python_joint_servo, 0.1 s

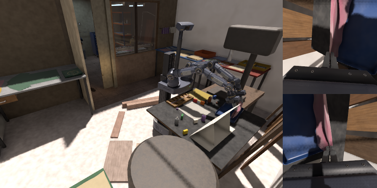R joints -14 70 -17 44 -12 39 -76, 777 -117 935, 52 0 -85, 85 1 52, 2. L joints -20 74 -21 39 -10 42 -70, 775 57 936, 52 0 -85, -85 -1 -52, 2. Torso joints 545. Base. Camera 989 -1538 1759, -64 58 -51, 67 74 0
right.servo_j([-0.252, 1.218, -0.290, 0.764, -0.216, 0.682, -1.330])
right.gripper.move(0.002)
left.servo_j([-0.355, 1.298, -0.363, 0.676, -0.173, 0.741, -1.226])
left.gripper.move(0.002)
torso.move(0.545)
base.move(0.000, 0.000, 0.000)

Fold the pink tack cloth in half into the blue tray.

right.servo_j([-0.268, 1.186, -0.303, 0.856, -0.223, 0.625, -1.310])
right.gripper.move(0.001)
left.servo_j([-0.375, 1.264, -0.374, 0.776, -0.181, 0.680, -1.206])
left.gripper.move(0.000)
